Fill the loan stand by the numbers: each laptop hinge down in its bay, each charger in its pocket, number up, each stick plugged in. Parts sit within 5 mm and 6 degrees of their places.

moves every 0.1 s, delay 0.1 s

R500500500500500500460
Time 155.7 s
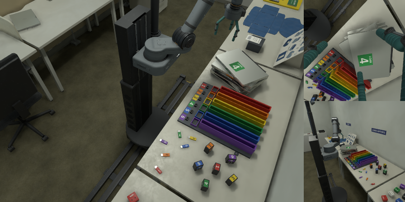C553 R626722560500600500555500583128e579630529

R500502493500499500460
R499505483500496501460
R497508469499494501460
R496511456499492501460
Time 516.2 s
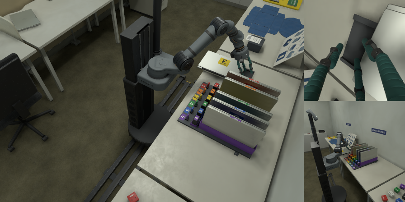C553 R673787541546586477422526443058e599687536

R481500530501494502500
R489490518500497501500
R495482508499499501500
R496478504496498501500
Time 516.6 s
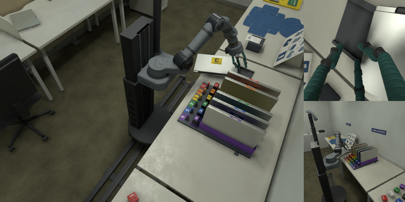C553 R669782550546586479426525438057e594684539

R490479506492496501500
R483487511488494501500
R479496515484493502500
R477499515482492501500
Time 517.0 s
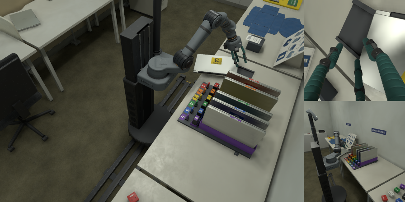C553 R663777553547584471430515430060e590682546

R477499515482492501500
R476499515483492501500
R476500515483493502500
R477500515483493502500
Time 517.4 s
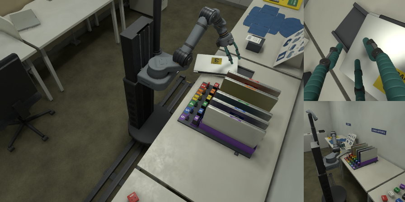C553 R653776559550575456440494421060e585685559

R477500516483492501500
R476499515483492501500
R476499515482492501500
R477499515482493502500
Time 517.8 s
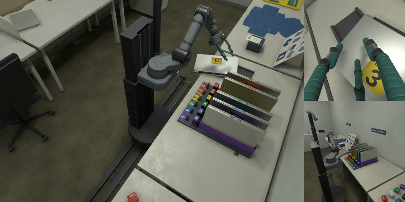C553 R643776566554563445450472418060e578689573

R477499516483493502500
R477499515484492501500
R477499515483492501500
R477499515483492501500
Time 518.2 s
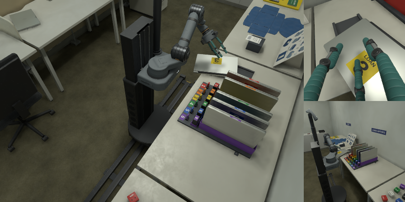C553 R631775574561547436461447424060e571695586

R477500516483492501500
R477501516483492502500
R478501516483493502500
R478502516483492501500
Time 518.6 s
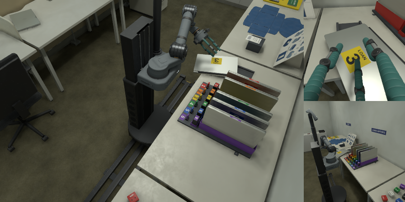C553 R623775580567534434470431434060e562703598

R477503516483492501500
R477504515483492501500
R478506515483492501500
R479507516483492502500
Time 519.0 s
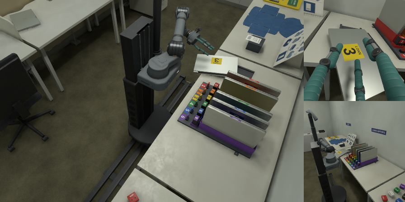C553 R613777587575518436479415451060e551713607

R479508516484493502500
R479509515484492501500
R479510516483492501500
R479510515483492502500
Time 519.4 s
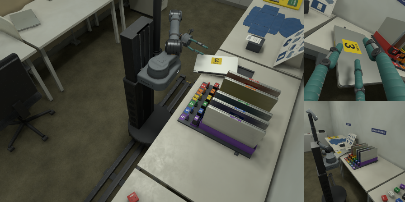C553 R603780594582504442485405473060e539724615

R480511515483492502500
R479512516483492502500
R480511515485492501500
R484509512488493501500
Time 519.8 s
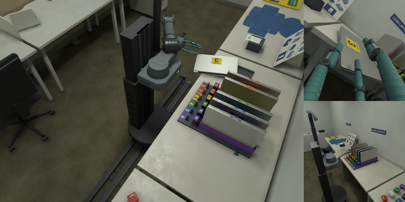C553 R593786601589491454490401499060e528735618

R489507508491496501500
R495504504495498501500
hold
hold
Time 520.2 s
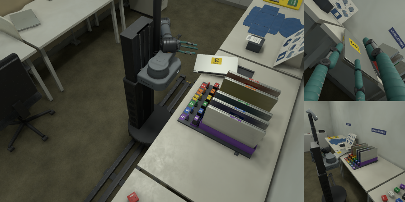C553 R590787604591488459491401507060e524739619

R500500500
R499502500
R497510499501502500500
R496519497501504500500
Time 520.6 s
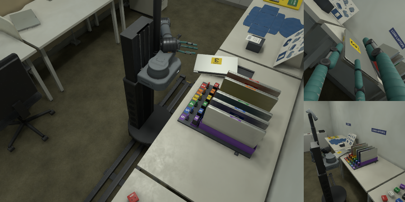C553 R590789603590489458491401507060e524741619

R495528495501506500500
R497532493501507500500
R507522489501505500500
R520509485
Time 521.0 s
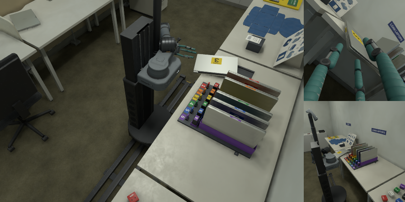C553 R589800600586488450490401507060e526753617

R531500481
R536496479
R537495479500500500500
R535495480
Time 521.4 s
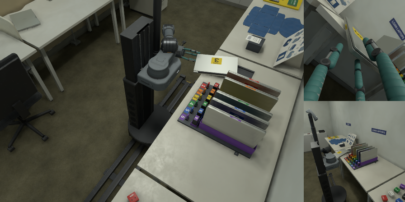C553 R602800592586489450491401506060e539750615

R527496484
R519497489
R509498495
hold
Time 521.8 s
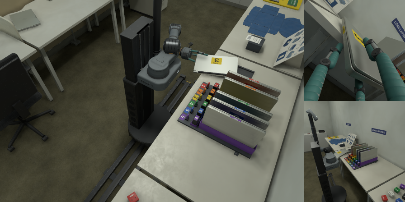C553 R613798586586489450491401506060e547748613

hold
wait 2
R500500500500500500460
R500500500500500500460
R500500500500500500460
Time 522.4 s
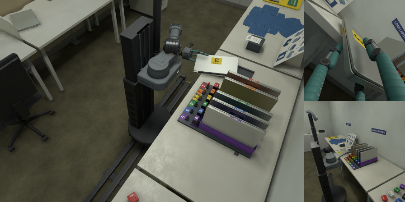C553 R613798586586489450491401506056e547748613

R500500500500500500460
R500500500500500500460
R500500500500500500460
hold
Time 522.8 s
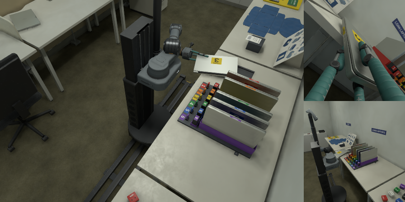C553 R613798586586489450491401506031e547748613

hold
hold
hold
hold
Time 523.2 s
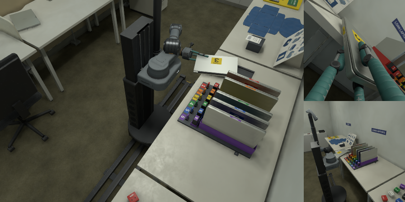C553 R613798586586489450491401507031e547749613

hold
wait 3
R500488499
R502475498501501500500
R508461494504502499500
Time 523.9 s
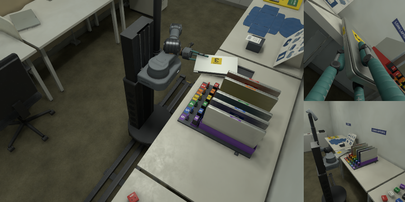C553 R613795586586494450494400502030e547741614

R514451488504504497500
R518444484503505496500
R520443483504505496500
R520445484505505496500
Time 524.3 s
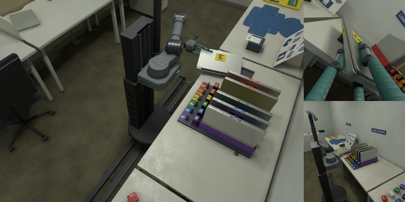C553 R620777582584503446496401489030e555714607

R519447484506505496500
R519448484506505496500
R520448483506504496500
R520449482505504496500
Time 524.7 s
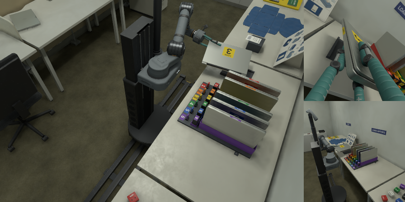C553 R629755575580513441496404472030e561690591

R520450482506504496500
R519450482506504496500
R519450480506504495500
R520449480507504495500
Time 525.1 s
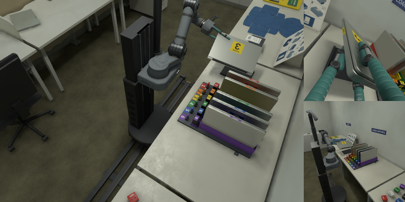C553 R639732566575524439493411455030e562674572

R521449480507503495500
R520450479506503495500
R520451478506503494500
R521452476507503493500
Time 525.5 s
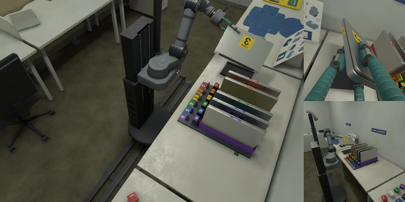C553 R647714558573533440489420441030e561667555

R521453474507503492500
R521453472507503492500
R522453472508504492500
R522456471508504490500
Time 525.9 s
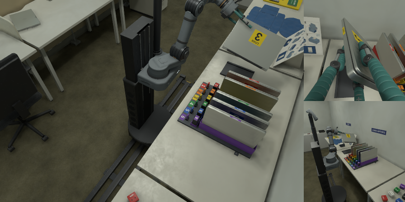C553 R658694545571543444480436426030e562665545

R523457468509505489500
R523459465509505488500
R523461462510505488500
R524465460510506487500
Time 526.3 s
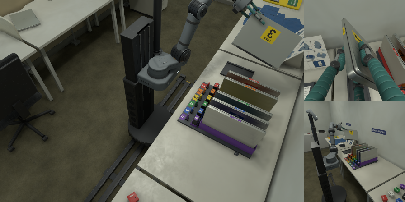C553 R667680532572546448469453417031e568665538

R524469459510506486500
R523474458510507486500
R522479459510507486500
R521483459510508486500
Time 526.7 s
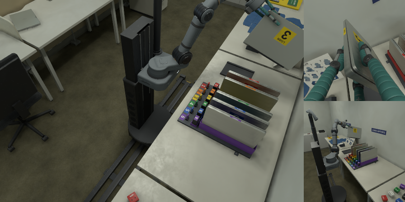C553 R679670511574545451454481413031e576667530

R519486462510507487500
R514488471507505489500
R509490481503503491500
R504491493501502494500
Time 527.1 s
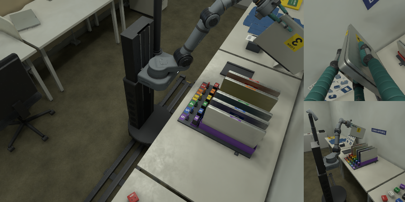C553 R685668498575543451446498416031e581668522

R500492501
hold
hold
R499493501498500496500
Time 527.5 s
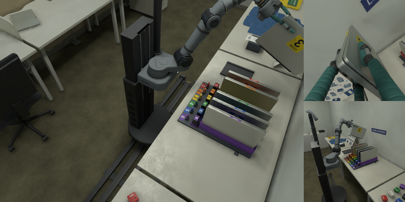C553 R686668497576543450445500416030e582669523

R499494501497500496500
B500497500
B500488500
B500476500
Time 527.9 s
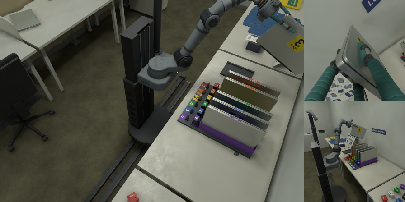C553 R686668497576541450445500416030e579668521

B500464500
B500454500
B500445500
B500440500
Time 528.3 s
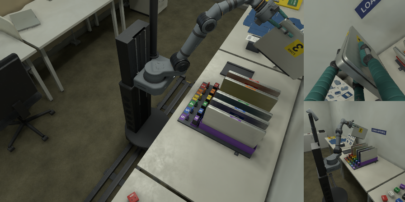C553 R677668482576541450445500417030e569668505

B500437500
R498493500498500497500 B500436500
B500438499
B499443499
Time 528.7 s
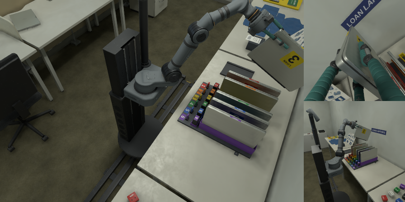C553 R662667459576541450445500417030e554668481

B499450500
B501459500
B501469500
B499482500
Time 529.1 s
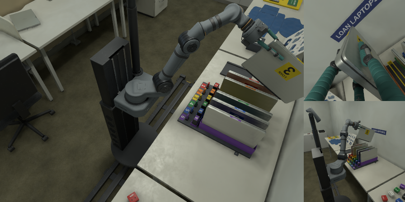C553 R649667439576541450445501416030e544668465

B499493500
hold
hold
hold
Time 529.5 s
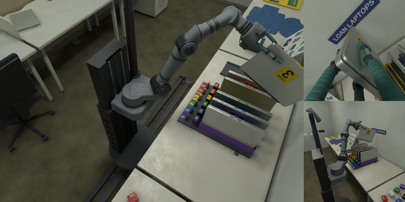C553 R648667439576541450445500416030e543668464

hold
hold
hold
hold
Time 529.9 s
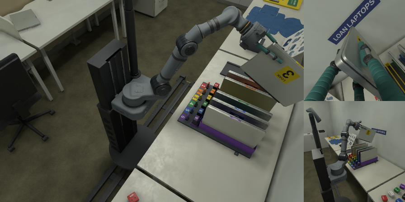C553 R648667439576541450445500417030e542668464

hold
R498494500
R497498500
R494503499
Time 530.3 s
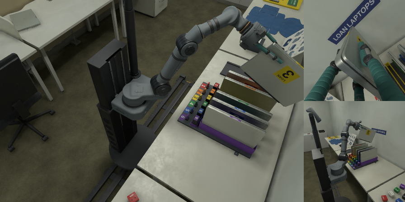C553 R648668439576540450445501417030e542668464

R493511498
R494525499498499499500
R496538501498499499500
R498546501
